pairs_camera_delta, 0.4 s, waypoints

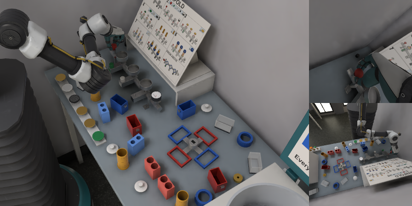R -198 -278 1728, 0 67 74, 50 -64 58, 25, tips 15 25 125, 24 65 125, 6 65 125, -11 43 56, -22 42 51. Base. Camera 1186, 0 -67 -74

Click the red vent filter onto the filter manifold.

position x=+0 y=+4 z=+5 grip=-15 thumb thumb_x=+2 thumb_y=+15 thumb_z=-3 index index_x=-1 index_y=-8 index_z=-2 middle middle_x=-1 middle_y=-6 middle_z=-3 ring ring_x=+0 ring_y=+0 ring_z=+0 little little_x=+0 little_y=+0 little_z=+0 | base forward=+0 left=+0 turn_left=+0.0
